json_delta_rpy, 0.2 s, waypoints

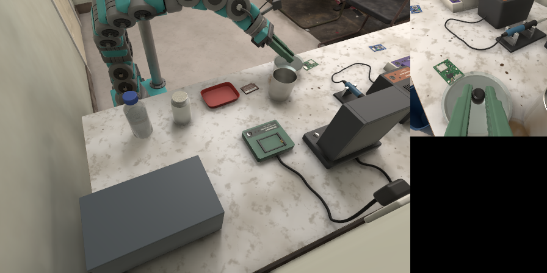R 447 527 865, 49 65 -58, 80 -60 0, 17. Camera 947 27 1334, -54 21 -81, 38 92 -1

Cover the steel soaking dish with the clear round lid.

{"arm": {"position": {"x": -0.1, "y": -0.1, "z": -1.6}, "rotation": {"roll": -0.3, "pitch": 0.1, "yaw": 0.1}, "grip": 0.47}}
